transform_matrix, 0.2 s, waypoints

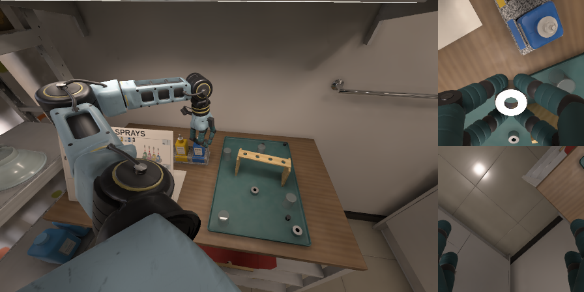R 536 -188 354, 0 0 -100, 0 100 0, 112, tips 19 -66 131, 19 66 131, -19 66 131, -19 -66 131. L 334 503 170, 0 -1 -100, 93 36 0, 4, tips 19 10 130, 19 -11 130, -19 -10 130, -19 10 130. Base. Head 55 43. Camera 101 69 605, 42 60 -68, 82 -58 0
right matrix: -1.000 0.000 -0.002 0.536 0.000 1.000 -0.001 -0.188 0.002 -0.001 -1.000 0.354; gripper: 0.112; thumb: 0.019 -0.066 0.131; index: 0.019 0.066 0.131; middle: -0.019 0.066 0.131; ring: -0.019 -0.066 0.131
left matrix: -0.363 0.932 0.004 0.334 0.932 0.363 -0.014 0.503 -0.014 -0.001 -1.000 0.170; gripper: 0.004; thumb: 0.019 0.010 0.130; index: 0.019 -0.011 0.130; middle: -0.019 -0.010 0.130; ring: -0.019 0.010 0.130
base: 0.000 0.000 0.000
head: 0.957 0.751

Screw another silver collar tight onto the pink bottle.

right matrix: -1.000 0.000 -0.002 0.536 0.000 1.000 -0.002 -0.188 0.002 -0.002 -1.000 0.354
left matrix: -0.741 0.672 0.004 0.316 0.672 0.741 0.000 0.569 -0.003 0.003 -1.000 0.186; gripper: 0.000; thumb: 0.019 0.001 0.126; index: 0.019 0.002 0.124; middle: -0.019 0.005 0.123; ring: -0.019 -0.004 0.124
